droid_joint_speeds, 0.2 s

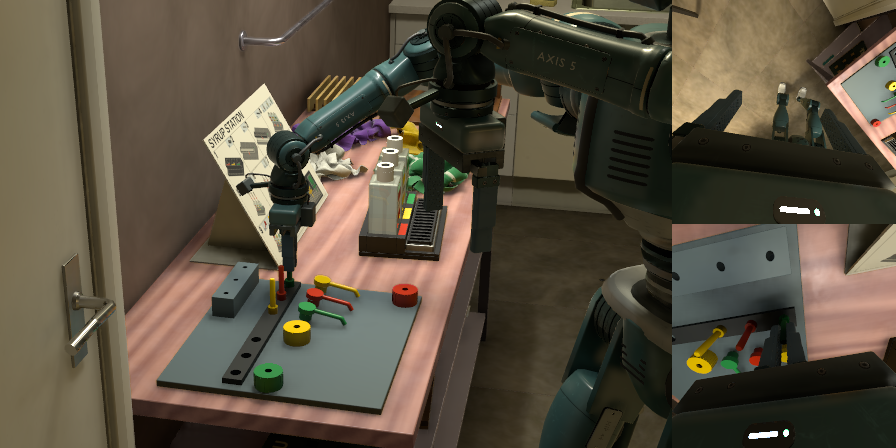R joints 69 74 -98 79 -90 61 34, 409 -520 68, 0 0 -100, -48 -88 0, 9. L joints 126 44 -104 98 117 -98 53, 436 202 438, 0 0 -100, 0 -100 0, 110. Torso joints 464. Base. Camera 909 1178 884, -30 -87 -39, -95 33 0

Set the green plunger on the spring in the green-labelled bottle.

[0.00, 0.01, 0.00, 0.01, 0.00, 0.00, 0.00, 0.95, 0.00, 0.00, 0.00, 0.00, 0.00, 0.00, 0.00, 0.00, 0.000, 0.000, 0.000, 0.00]
